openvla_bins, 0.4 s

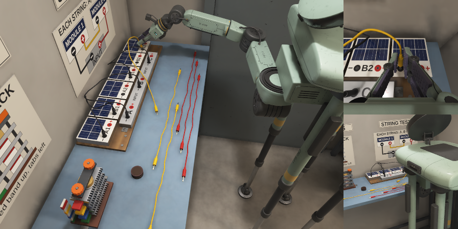R -159 -376 1331, -75 34 57, 17 -73 67, 12. Camera 806, -1 -68 -74

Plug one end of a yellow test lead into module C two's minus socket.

134 128 126 125 139 118 4
